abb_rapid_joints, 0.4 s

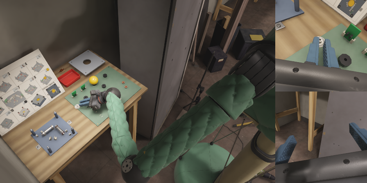R joints -44 21 -20 101 164 -29 -7, 243 -120 693, 80 58 -14, 59 -73 34, 110. L joints 15 54 -41 100 164 73 96, 747 570 899, 64 64 -43, 70 -71 0, 10. Torso joints 891. Base. Camera -17 894 1983, 44 -45 -78, -70 -72 3
T_ROB_R: MoveAbsJ [-44.1,20.6,-19.8,101.3,163.9,-29.2,-7.1], vmax, fine, tool0;
T_ROB_R: g_MoveTo 110.0;
T_ROB_L: MoveAbsJ [15.3,54.0,-41.2,99.5,163.9,72.7,96.1], vmax, fine, tool0;
T_ROB_L: g_MoveTo 10.3;
Set_torso [890.9];
Set_base [0.0,0.0,0.0];

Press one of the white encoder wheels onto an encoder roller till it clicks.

T_ROB_R: MoveAbsJ [-43.9,20.6,-19.8,101.1,163.9,-29.3,-7.0], vmax, fine, tool0;
T_ROB_L: MoveAbsJ [11.0,59.8,-39.0,101.1,164.1,54.3,92.4], vmax, fine, tool0;
T_ROB_L: g_MoveTo 40.0;
Set_torso [892.1];
Set_base [0.1,-0.1,0.0];
